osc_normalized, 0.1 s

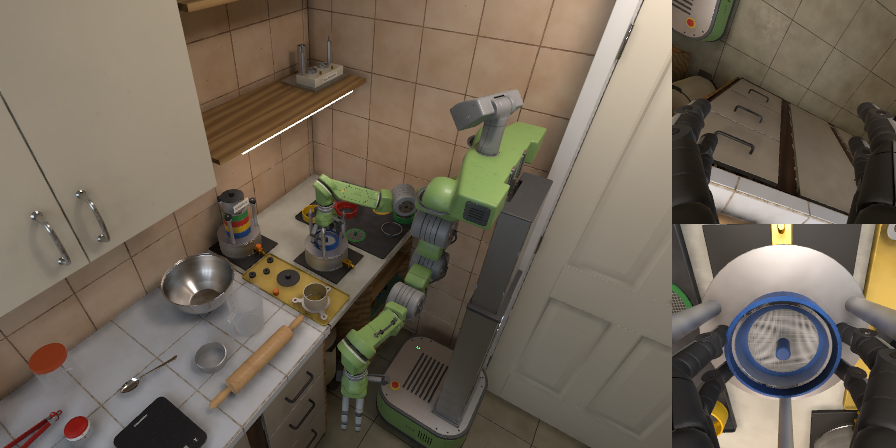R 537 132 116, 0 0 -100, 2 100 0, 91, tips 19 -54 147, 18 53 147, -18 53 147, -18 -54 147. L 78 638 100, 0 0 -100, -45 89 0, 126, tips 18 74 147, 18 -74 147, -18 -74 147, -18 74 147. Base. Camera -210 1144 1221, 44 -64 -63, -82 -57 0

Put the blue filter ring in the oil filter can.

[-0.002, 0.002, 0.004, 0.000, 0.000, 0.000, -0.40, 0.006, -0.130, 0.005, 0.000, 0.197, 0.016, 0.000, 0.198, 0.016, -0.006, -0.222, 0.022, 0.000, 0.000, 0.000, 0.000, 0.000, 0.000, -1.00, 0.000, 0.000, 0.000, 0.000, 0.000, 0.000, 0.000, 0.000, 0.000, 0.000, 0.000, 0.000, 0.000, 0.000, 0.000]
